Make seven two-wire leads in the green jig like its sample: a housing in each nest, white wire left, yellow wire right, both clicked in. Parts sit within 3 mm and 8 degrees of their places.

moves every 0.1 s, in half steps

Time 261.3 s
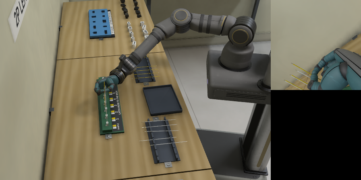C539 R472682471513488402403517485000t514534590i517542591m506537559e550654561

hold
R500500500
hold
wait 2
R500502502
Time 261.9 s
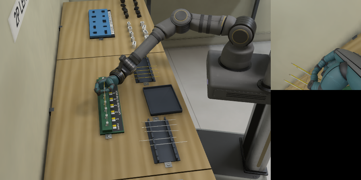C539 R471683471513488402403517485000t514534590i517542591m506537559e550654561

R500508502
R500514502
R502520500
R500524500
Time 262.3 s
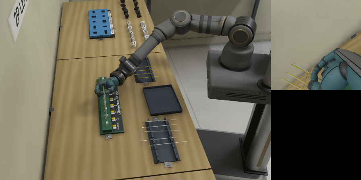C539 R472685471513488402403517485000t514533590i517542591m506537559e550655561

R500518500
hold
hold
R498506502500500498500
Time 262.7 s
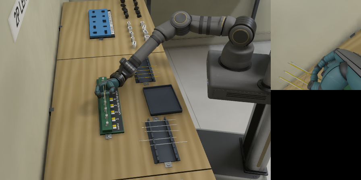C539 R472686471513488402403517485000t514533590i517542591m506537559e550656560

hold
hold
R500506500
hold
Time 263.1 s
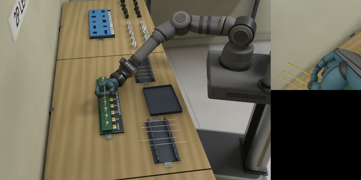C539 R472686471513488402403518485000t514533590i517542591m506537559e550656560

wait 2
R500502500t499503499
R500500500t500501499i500499499
Rt500499500i500501500
Rt500498500
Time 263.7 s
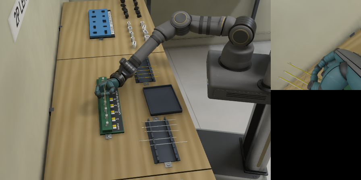C539 R472687471513488402403518485000t514533590i516542591m506537559e550656560

Rt500498500i500502500
R500496502500500502500t500497500i500503500
R500494502497500508500t500493500i499509500m500500502
R500490502495500516500t500495500m500500503
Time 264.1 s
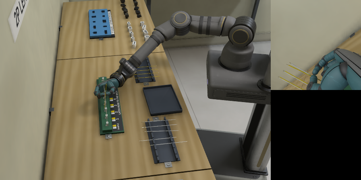C539 R472686471513488402403517485000t514529590i516547591m506537559e550657560

R500490502492500521500i499506500
R500490502492500523500
R500492502i499501500m499500501
hold
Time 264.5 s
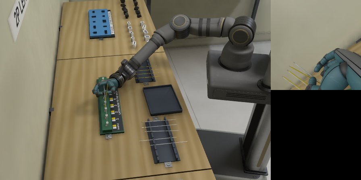C539 R472685471515486402401504484006t514526590i515552591m505537562e550660560

hold
Rt500503500i500498500
Rt501505500i501495500
hold
